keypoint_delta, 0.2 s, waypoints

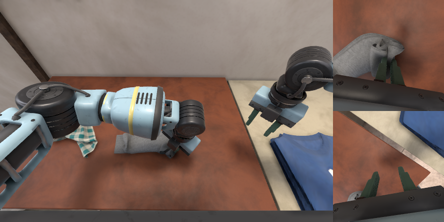R 287 383 258, 0 100 0, 70 0 -71, 46. L 30 498 245, -14 98 11, 74 18 -65, 10. Base. Head 0 50. Camera 1342, 0 77 64, 100 0 0

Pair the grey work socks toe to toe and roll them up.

R499500502502501497501500497 L496500504496499503504501497 B500500500 E499501
